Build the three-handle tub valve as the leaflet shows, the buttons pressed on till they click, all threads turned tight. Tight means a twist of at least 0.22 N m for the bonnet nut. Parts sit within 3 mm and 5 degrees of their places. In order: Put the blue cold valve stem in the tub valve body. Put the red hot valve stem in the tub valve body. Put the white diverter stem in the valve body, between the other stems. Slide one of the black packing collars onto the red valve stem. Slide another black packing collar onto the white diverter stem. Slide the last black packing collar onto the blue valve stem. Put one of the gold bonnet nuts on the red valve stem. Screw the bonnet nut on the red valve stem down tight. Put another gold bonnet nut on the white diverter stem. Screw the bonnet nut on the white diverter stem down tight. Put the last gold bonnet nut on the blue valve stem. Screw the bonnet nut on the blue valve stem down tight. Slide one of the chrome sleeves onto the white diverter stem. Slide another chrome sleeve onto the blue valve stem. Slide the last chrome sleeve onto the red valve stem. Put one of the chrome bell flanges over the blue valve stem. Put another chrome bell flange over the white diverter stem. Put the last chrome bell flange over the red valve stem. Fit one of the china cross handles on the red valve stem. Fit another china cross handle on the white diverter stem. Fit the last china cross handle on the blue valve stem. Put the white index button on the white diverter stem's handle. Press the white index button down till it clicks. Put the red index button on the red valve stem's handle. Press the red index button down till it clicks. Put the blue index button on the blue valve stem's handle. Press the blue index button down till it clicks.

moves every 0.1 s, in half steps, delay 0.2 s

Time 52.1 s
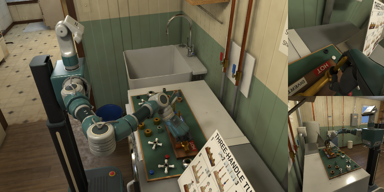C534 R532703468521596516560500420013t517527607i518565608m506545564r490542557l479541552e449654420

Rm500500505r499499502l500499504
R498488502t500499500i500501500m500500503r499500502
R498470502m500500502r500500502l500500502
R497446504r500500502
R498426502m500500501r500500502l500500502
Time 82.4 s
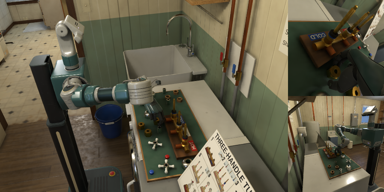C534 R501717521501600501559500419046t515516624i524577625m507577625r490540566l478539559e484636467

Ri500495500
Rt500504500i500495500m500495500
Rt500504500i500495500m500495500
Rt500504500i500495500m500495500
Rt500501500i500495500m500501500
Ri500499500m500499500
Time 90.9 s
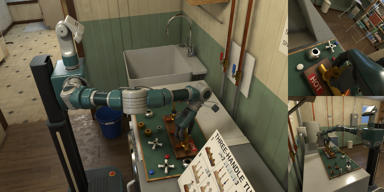C534 R533700468500600500416500446031t512522624i524567625m507569625r490543556l478542551e479637453

R498502502500480500500t501498500i500502500m500502500
R498500502500436500500t501498500i500503500m500502500
R496498501500398500500t501496500i500506500m500505499r500499502l500499501
R496498501500382500500t502498500i500506500r500498506l501498505
R498498500500378500500m500503500r500499505l500498504e459472451
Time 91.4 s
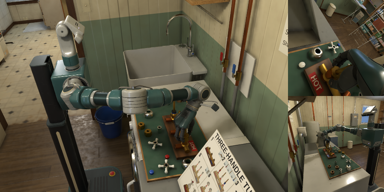C534 R533701468500600500431500428037t513519624i524570625m506572626r490543556l478542551e478636453

R500500500500380500500i500502500r500499503l501498504
R498500502502380500500r500498503l500499504
R497500504502380500500t500501500i500501500r500498504e434522417
R498498502500378500500
R500500502500380498500l501500502
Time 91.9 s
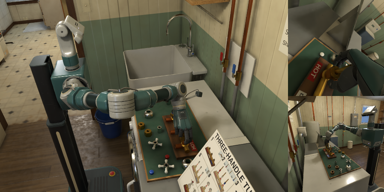C534 R533701468500600500527500404043t515517624i524575625m506576625r490540562l478539557e467631440

R499500504500380498500r500501501e415546424
R499498504502382498500r500501501
R498498502502388498500t500504500i500496500m500495500r500501501
R498498500502398498500t500505500
R500498500500408498500i500496500m500495500
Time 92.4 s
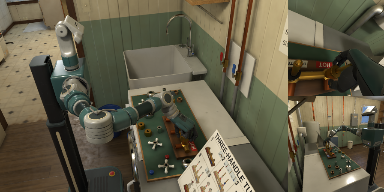C534 R533701468500600500597500474043t515518624i524576625m506576625r490540565l479539559e448640421

R502496500502438498500t500504500i500496500m500496500
R502498500502472498500t500499500i500496500
R500498502502494500500t500506499i499498500m500497499
Rt501513497i499496499m500495498r500500497l500500498
R498500502500528502500t501511498i499498499m500497498l501500497
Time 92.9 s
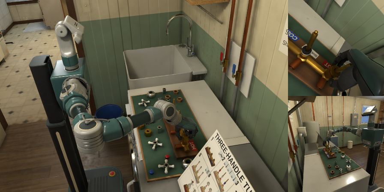C534 R533700468501600500596499528034t515520624i524569625m506569625r490540566l479539560e440645416

R498500502500564500500t501511498i500497499m500497499r500500497e515506506
R498498502498590500500t501513498i499495499m500496499r500500497l501501497
R498500502500606500500t502515497i499494499m499494498r500500497
R500500502500616502500t502517496i499493498m499493497l500500498
R500498500498622502500t503519495i499492498m500492497r500500497l500500498
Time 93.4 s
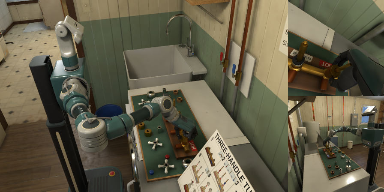C534 R533700468500600500599500485031t514523624i524570625m507568625r490540562l479539556e443646417

R500498500498624502500l500500498e590474571
R500498500496624499500r500501497l500501498
R500498500496624499500m500494498l500501498
R500498500498624502500e569482579
R498498500500624502500t504520495r499501499l500501499e560470582
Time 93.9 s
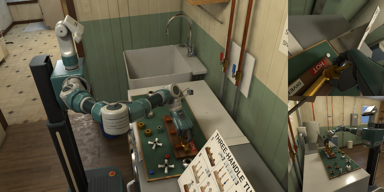C534 R533701468501600501538500408030t514523624i523568624m506567624r491540558l479540553e462640431

R500496498498624500500e551474579
R500496498498624500500
R500496498498620500500t505520495r500502499l500501499e536506556
R498496498500604500500t504513497i500495499m500495498r500501499
R498496498498564500500t501503500i500499500m500499500r500499500l500499500
